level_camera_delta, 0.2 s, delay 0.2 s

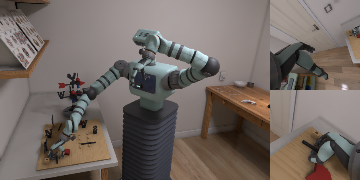R -416 801 988, 11 95 -29, -93 0 -36, 10, tips 14 24 90, 15 56 91, 5 36 62. L 28 305 957, 0 100 0, 62 0 78, 81, tips 13 10 103, 18 -89 104, 3 -90 105. Base. Camera 807, 1 34 94, 100 -4 0

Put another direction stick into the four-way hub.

R500502500500500500494t500504500i500495500m500500499 L499500499500500500500 B500500500
